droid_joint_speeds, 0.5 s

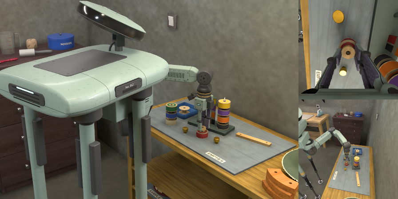R joints -51 104 83 118 75 89 -156, 640 -74 65, 0 0 -100, 100 -3 0, 33. Torso joints 618. Base. Camera -832 -916 866, 73 58 -37, 62 -79 0

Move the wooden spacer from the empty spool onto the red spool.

[0.00, -0.02, 0.03, 0.01, 0.03, -0.02, -0.01, 0.77, 0.000, 0.000, 0.000, 0.000]
